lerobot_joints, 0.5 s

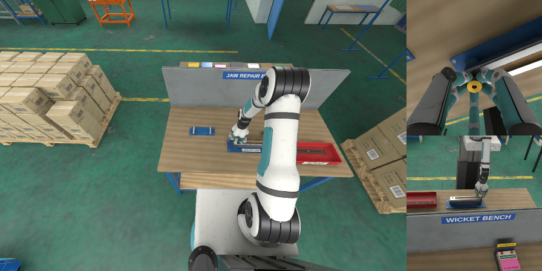R joints 4 46 107 0 27 165, 561 -30 96, 0 0 -100, -98 -20 0, 23, tips 0 -19 145, 18 -5 145, 12 17 146, -11 16 146, -19 -6 146. Torso joints 869. Base. Camera 14 188 944, 56 1 -83, 3 -100 0
{"j1.pos": 3.5, "j2.pos": 46.4, "j3.pos": 106.7, "j4.pos": -0.1, "j5.pos": 26.8, "j6.pos": 165.0, "grip.pos": 15, "thumb_x.pos": 0.0, "thumb_y.pos": -18.9, "thumb_z.pos": 145.4, "index_x.pos": 18.2, "index_y.pos": -5.3, "index_z.pos": 145.5, "middle_x.pos": 11.7, "middle_y.pos": 16.7, "middle_z.pos": 145.8, "ring_x.pos": -11.4, "ring_y.pos": 15.7, "ring_z.pos": 145.8, "little_x.pos": -18.5, "little_y.pos": -5.8, "little_z.pos": 145.8, "t1.pos": 869.2, "forward.pos": 0.0, "left.pos": 0.0, "turn_left.pos": 0.0}

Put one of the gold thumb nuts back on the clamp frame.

{"j1.pos": 3.5, "j2.pos": 46.5, "j3.pos": 106.6, "j4.pos": -0.4, "j5.pos": 26.9, "j6.pos": 153.8, "grip.pos": 17, "thumb_x.pos": 0.0, "thumb_y.pos": -21.6, "thumb_z.pos": 145.7, "index_x.pos": 19.5, "index_y.pos": -5.4, "index_z.pos": 145.6, "middle_x.pos": 12.0, "middle_y.pos": 17.9, "middle_z.pos": 145.9, "ring_x.pos": -12.7, "ring_y.pos": 16.4, "ring_z.pos": 146.3, "little_x.pos": -20.7, "little_y.pos": -6.6, "little_z.pos": 145.7, "t1.pos": 869.1, "forward.pos": -0.1, "left.pos": -0.1, "turn_left.pos": 0.0}
